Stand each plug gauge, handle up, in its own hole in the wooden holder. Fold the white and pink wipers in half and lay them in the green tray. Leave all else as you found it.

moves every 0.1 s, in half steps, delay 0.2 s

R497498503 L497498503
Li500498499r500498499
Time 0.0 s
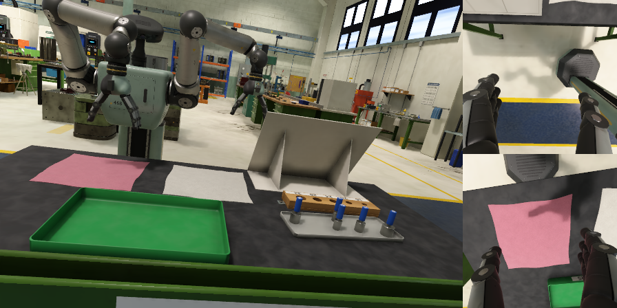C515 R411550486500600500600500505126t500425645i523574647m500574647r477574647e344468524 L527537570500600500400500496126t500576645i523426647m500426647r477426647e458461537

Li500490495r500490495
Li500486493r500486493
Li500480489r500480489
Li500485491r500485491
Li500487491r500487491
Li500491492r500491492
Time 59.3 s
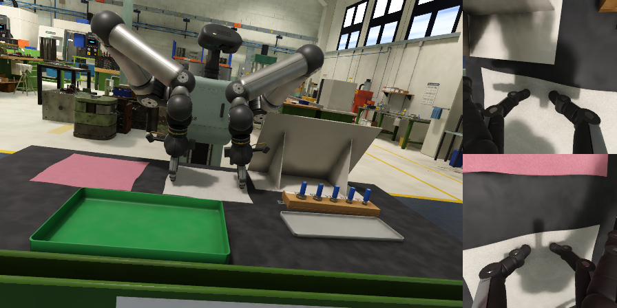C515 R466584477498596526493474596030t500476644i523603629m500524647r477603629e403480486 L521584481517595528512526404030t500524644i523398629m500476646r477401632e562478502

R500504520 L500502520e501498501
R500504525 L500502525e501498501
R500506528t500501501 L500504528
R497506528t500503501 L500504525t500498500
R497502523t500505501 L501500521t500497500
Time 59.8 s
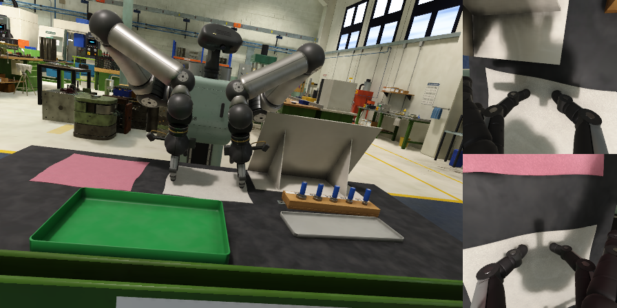C515 R466583479498597525494475597036t500470645i523603629m500524647r477603629e402480486 L521583484517595527512525404035t500529646i523398629m500476646r477401632e562476503

R498498518t500507500 L500496514t500496499
Rt500508500 L501496507t500496499
Rt500506499 L500496503
Rt500502499
Rt500500499
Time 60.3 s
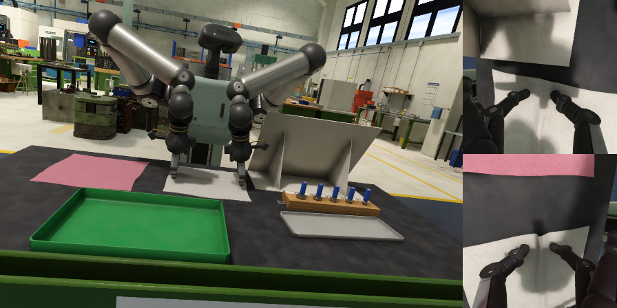C515 R465583483498596527493473596032t500474646i523603629m500524647r477603629e401480487 L521583487517594528512527404032t500526645i523398629m500476646r477401632e564476504

hold
Rt500499500
Rt500499500
L500502503
L500508503
L500508508
L500504514
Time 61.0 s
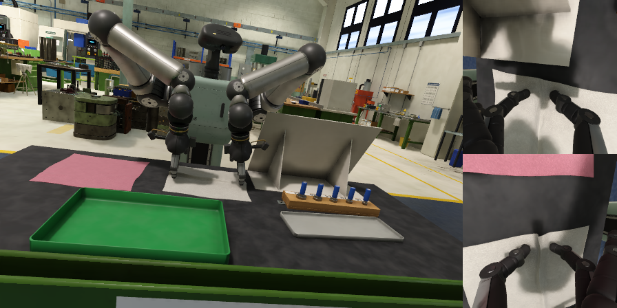C515 R465583483498596527493473596031t500475645i523603629m500524647r477603629e401480487 L521583487516594529512527404032t500526645i523398629m500476646r477401632e564476504

L498500518
L500496517
L501494510
hold
hold
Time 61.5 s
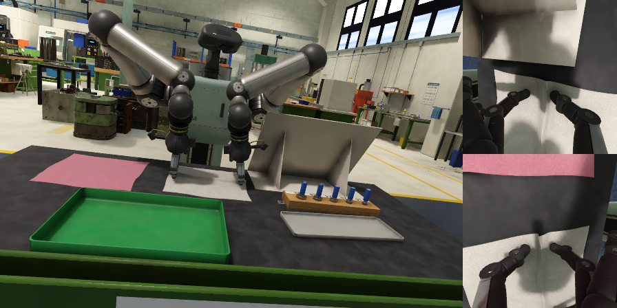C515 R465583483498596527493473596031t500475645i523603629m500524647r477603629e401480486 L520583490517594528511527404032t500526645i523398629m500476646r477401632e565476504

hold
R500500500490500498500t500497500m500503500 L501500496490502498500t500504500m500496500
R500502500479500498500t500494500m500507500 L502502490479504498500t500508500m500493500
R500504500470500498500t500490500m500510500 L500504489472504500500t500510500m500490500
R500506497470500498500t500491500m500509500 L503504489469506500500t500508500
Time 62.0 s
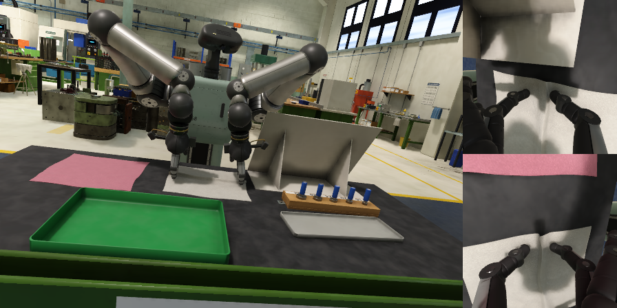C515 R466583482498597523493477597034t500473645i523603629m500525647r477603629e401479487 L521583489517596524511522403034t500527645i523398629m500475646r477401632e565476505

R500506497473500498500t500493500 L503504489473506498500
R500504497477500500500 L502504490479504498500e496490507
R500504500487500498500 L500504494487502498500
hold
R500504503500500500500 L501502501
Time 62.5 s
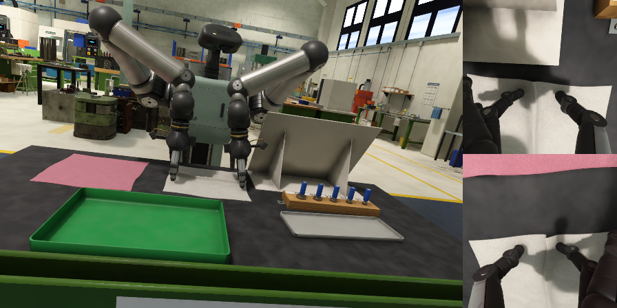C515 R466585481500600499493501600053t500464645i523603629m500535647r477603629e400477489 L521585485519598500507499400051t500535645i523398629m500466646r477401632e566473508

Rm500501500 L501504501
hold
Rm500502500
hold
Rt500504500m500497501 Lt500496500m500503501r500497497
Rt500505500m500496501 Lt500495500m500504501
Rt500505500
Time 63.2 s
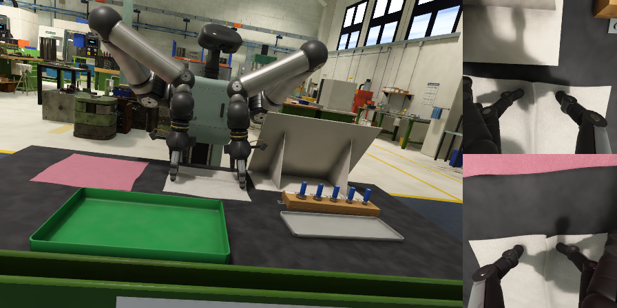C515 R466585481500600499493501600053t500463645i523603629m500534646r477603629e400477489 L521585485520598500507498400052t500535645i523398629m500466646r477401632e566473507

R500504500t500505500m500495501 Lt500495500m500505500
Rt500506500m500495500 Lt500495500m500505500
Rt500506500m500499500 Lt500495500m500506500r500496496
Rt500506500 Lt500495500
Rt500506500 Lt500495500
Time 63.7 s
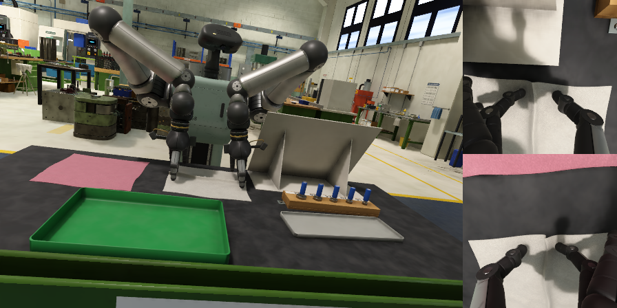C515 R466585481500600499493501600045t500470645i523603629m500533647r477603629e400477489 L521585485519598500507499400043t500529645i523398629m500469647r477402633e566473507

Rt500506499m500500501 Lt500495500m500506500
Rt500506500 Lt500495500
Rt500506500 Lt500495500m500506499
Rt500505500 Lt500495500m500507499
Rt500505500 Lt500495500m500507499
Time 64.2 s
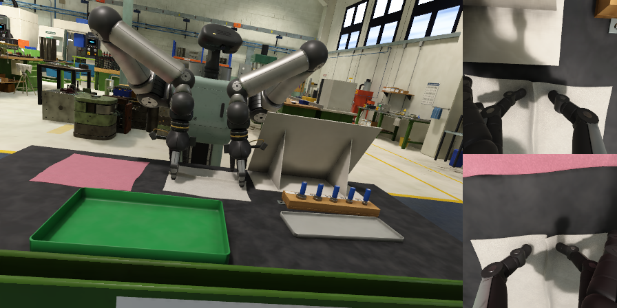C515 R466585481500600499493501600039t500478645i523603629m500534646r477603629e400477489 L521585485519598500507499400035t500522645i523398629m500470647r477402633e566473507

Rt500506500 Lt500495500
Lt500495500m500506500
Rt500505500 Lt500495500
Rt500506500 Lt500495500m500506500
Rt500506500 Lt500495500
